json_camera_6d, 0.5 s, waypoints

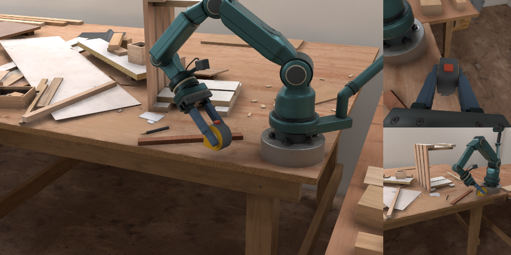R 65 24 1228, 53 81 -26, -73 28 -62, 32. Camera 548, -2 -92 -38
{"arm": {"position": [0.065, 0.024, 1.228], "rotation": [0.431, -0.522, -0.737, -0.731, 0.277, -0.623], "gripper": 0.032}}

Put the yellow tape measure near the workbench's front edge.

{"arm": {"position": [0.000, -0.012, 1.269], "rotation": [0.110, -0.282, -0.953, -0.988, 0.076, -0.137], "gripper": 0.021}}
